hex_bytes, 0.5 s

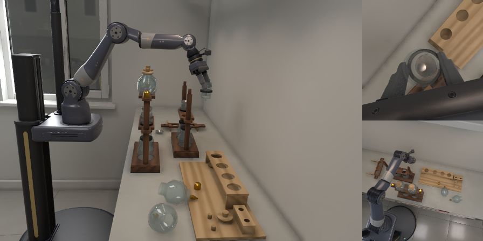R 134 204 1316, 44 87 -23, -46 0 -89, 49. Base. Camera 1399, 2 28 96, 100 -5 0

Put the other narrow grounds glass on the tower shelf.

48D5FF78B79A7B78ADA40800800800
